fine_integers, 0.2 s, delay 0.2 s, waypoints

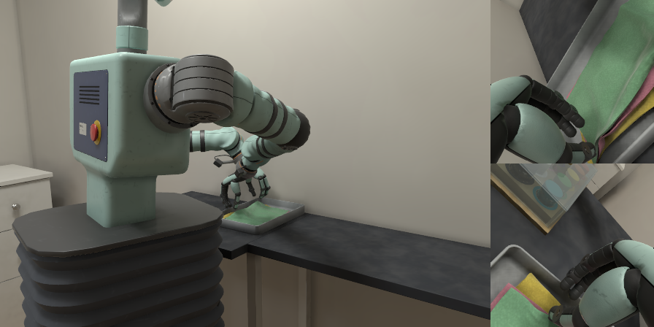R 394 204 51, 0 0 -100, -21 98 0, 17, tips 13 25 104, 18 55 105, 4 54 105. L 523 242 56, 19 10 -98, -33 94 3, 17, tips 13 -25 104, 17 -54 105, 4 -54 106. Base. Camera -342 -931 429, 56 81 -18, 82 -57 -2
39406,20360,5106,3290,-31231,-49,1732,1257,2459,10440,1770,5459,10494,359,5442,10527,52324,24248,5627,-4862,28911,1003,1664,1261,-2461,10424,1736,-5405,10484,351,-5365,10560,0,0,0

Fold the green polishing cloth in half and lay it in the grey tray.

38831,19541,9106,3289,-31218,44,1770,1229,2452,10418,1772,5452,10496,352,5478,10536,50809,24700,9127,-4702,28964,1538,1814,1243,-2389,10483,1795,-5498,10532,353,-5357,10562,0,-2,0
